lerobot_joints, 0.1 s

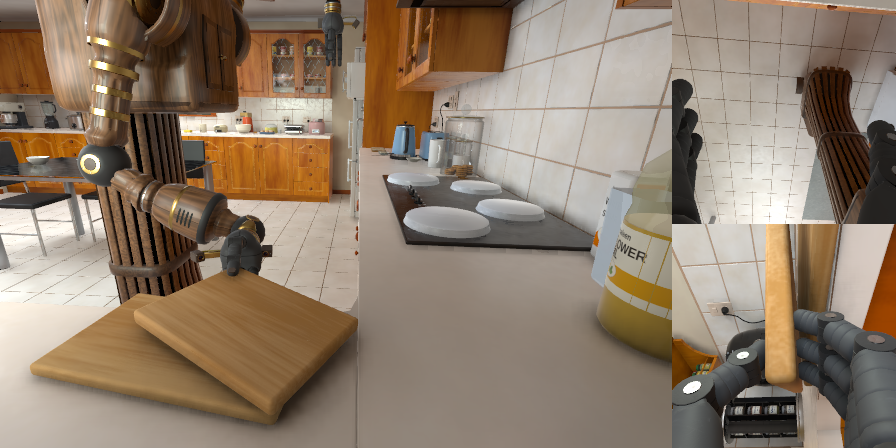R joints -18 9 88 -87 -79 -70, 349 -524 937, 21 -98 2, -1 -2 -100, 14, tips 0 -16 144, 23 14 147, 0 15 146, -23 16 146. L joints -3 147 115 -37 67 -76, 435 370 1379, 0 0 -100, 0 -100 0, 126, tips 0 76 145, 23 -74 147, 0 -74 147, -23 -74 147. Torso joints 912. Camera 542 -1003 1195, -6 95 -31, 100 7 2
{"right_j1.pos": -18.3, "right_j2.pos": 8.6, "right_j3.pos": 88.5, "right_j4.pos": -86.7, "right_j5.pos": -78.7, "right_j6.pos": -70.5, "right_grip.pos": 11, "right_thumb_x.pos": 0.0, "right_thumb_y.pos": -16.4, "right_thumb_z.pos": 144.3, "right_index_x.pos": 23.0, "right_index_y.pos": 14.4, "right_index_z.pos": 146.6, "right_middle_x.pos": 0.0, "right_middle_y.pos": 15.1, "right_middle_z.pos": 146.0, "right_ring_x.pos": -23.0, "right_ring_y.pos": 16.0, "right_ring_z.pos": 146.3, "left_j1.pos": -2.6, "left_j2.pos": 146.6, "left_j3.pos": 114.6, "left_j4.pos": -36.5, "left_j5.pos": 67.0, "left_j6.pos": -75.6, "left_grip.pos": 100, "left_thumb_x.pos": 0.0, "left_thumb_y.pos": 75.7, "left_thumb_z.pos": 144.9, "left_index_x.pos": 23.0, "left_index_y.pos": -74.1, "left_index_z.pos": 146.5, "left_middle_x.pos": 0.0, "left_middle_y.pos": -74.1, "left_middle_z.pos": 146.5, "left_ring_x.pos": -23.0, "left_ring_y.pos": -74.1, "left_ring_z.pos": 146.5, "t1.pos": 912.1}

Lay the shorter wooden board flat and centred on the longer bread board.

{"right_j1.pos": -17.7, "right_j2.pos": 8.2, "right_j3.pos": 87.7, "right_j4.pos": -85.4, "right_j5.pos": -84.4, "right_j6.pos": -70.5, "right_grip.pos": 0, "right_thumb_x.pos": 0.0, "right_thumb_y.pos": 14.0, "right_thumb_z.pos": 127.1, "right_index_x.pos": 23.0, "right_index_y.pos": -2.9, "right_index_z.pos": 139.7, "right_middle_x.pos": 0.0, "right_middle_y.pos": -1.9, "right_middle_z.pos": 139.5, "right_ring_x.pos": -23.0, "right_ring_y.pos": 0.1, "right_ring_z.pos": 140.6, "left_j1.pos": -2.5, "left_j2.pos": 146.4, "left_j3.pos": 114.7, "left_j4.pos": -36.7, "left_j5.pos": 67.1, "left_j6.pos": -75.5, "left_grip.pos": 100, "left_thumb_x.pos": 0.0, "left_thumb_y.pos": 75.7, "left_thumb_z.pos": 144.9, "left_index_x.pos": 23.0, "left_index_y.pos": -74.1, "left_index_z.pos": 146.5, "left_middle_x.pos": 0.0, "left_middle_y.pos": -74.1, "left_middle_z.pos": 146.5, "left_ring_x.pos": -23.0, "left_ring_y.pos": -74.1, "left_ring_z.pos": 146.5, "t1.pos": 912.2}
